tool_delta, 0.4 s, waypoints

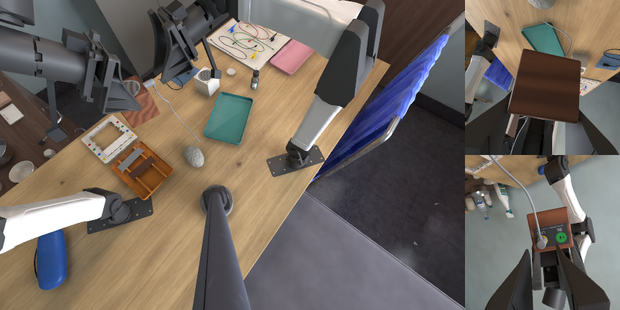R -162 331 340, -77 23 -60, 60 -11 -80, 37. L -225 331 273, 61 70 38, -62 12 78, 70. Camera 1471, 0 92 39, 100 0 0

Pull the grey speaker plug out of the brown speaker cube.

R502499508498499501500 L500500500500500500490
